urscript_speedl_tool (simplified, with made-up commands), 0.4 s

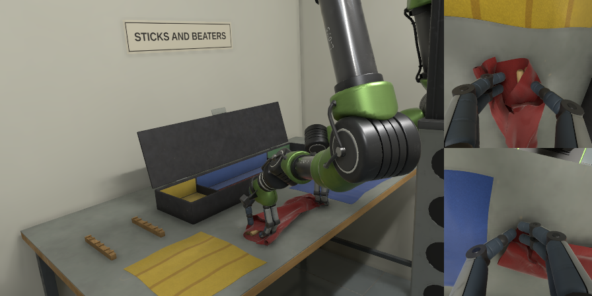R 307 478 1119, 0 100 0, -51 0 -86, 3, tips 0 -11 145, 12 9 146, -12 8 146. L 66 465 935, -16 97 17, -59 -24 77, 44, tips 0 30 146, 12 -29 147, -12 -32 147. Base. Camera 1295, -2 24 97, 100 8 0

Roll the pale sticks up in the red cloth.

right: speedl(in_tool([0.000, 0.000, 0.000, 0.00, 0.00, 0.00]), a=5)
right: rq_move(247)
right: set_thumb([0.000, 0.000, 0.000])
right: set_index([0.000, 0.000, 0.000])
right: set_middle([0.000, 0.000, 0.000])
left: speedl(in_tool([-0.004, -0.021, -0.004, 0.02, 0.00, 0.00]), a=5)
left: rq_move(167)
left: set_thumb([0.000, 0.000, 0.000])
left: set_index([0.000, 0.000, 0.000])
left: set_middle([0.000, 0.007, -0.002])
set_base([0.000, 0.000, 0.000])
